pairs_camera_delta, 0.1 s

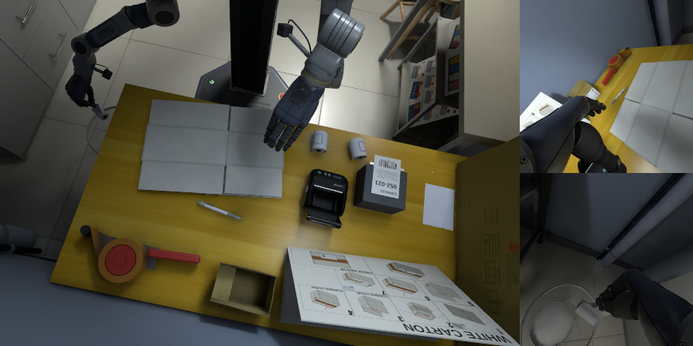R -637 -263 1200, -7 29 95, -59 76 -28, 0, tips 15 44 125, 26 47 125, 5 49 126, -10 43 56, -22 42 51. L 55 -119 755, -7 29 95, 59 -76 28, 96, tips 15 12 123, 21 -106 124, 4 -106 125, -13 -107 122, -28 -104 102. Base. Camera 1645, 7 -29 -95

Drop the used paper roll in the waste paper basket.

R: position x=-2 y=+8 z=+26 rotation rx=+0.0 ry=-0.2 rz=+0.1 thumb thumb_x=+3 thumb_y=+31 thumb_z=-15 index index_x=-7 index_y=-12 index_z=-6 middle middle_x=-1 middle_y=-16 middle_z=-9 ring ring_x=+0 ring_y=+0 ring_z=+0 little little_x=+0 little_y=+0 little_z=+0 | L: position x=+0 y=+0 z=+0 | base forward=+0 left=+0 turn_left=+0.0
